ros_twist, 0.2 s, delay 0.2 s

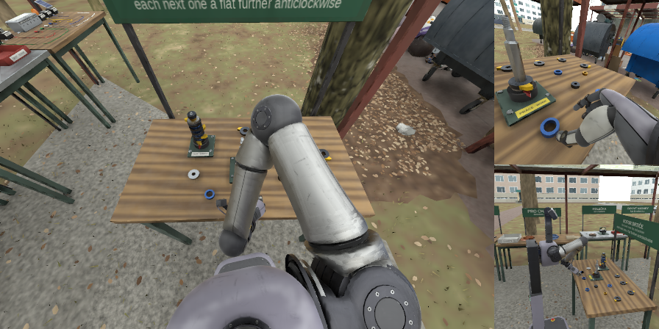R 331 -64 66, 63 13 -77, 20 -98 0, 30, tips 13 10 105, 13 67 106, 5 37 61, -8 34 54. Base. Head -11 57. Camera 119 -14 627, 54 -10 -83, -19 -98 0

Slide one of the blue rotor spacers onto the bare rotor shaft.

twist: {linear: {x: 0.000, y: 0.000, z: 0.000}, angular: {x: 0.00, y: 0.00, z: 0.00}}
gripper: {position: 0.037}
thumb: {thumb_x: 0.000, thumb_y: 0.000, thumb_z: 0.000}
index: {index_x: 0.000, index_y: 0.000, index_z: 0.000}
middle: {middle_x: 0.000, middle_y: 0.000, middle_z: 0.000}
ring: {ring_x: 0.000, ring_y: 0.000, ring_z: 0.000}
cmd_vel: {linear: {x: 0.000, y: 0.000}, angular: {z: 0.00}}
head: {pan: 0.00, tilt: 0.00}
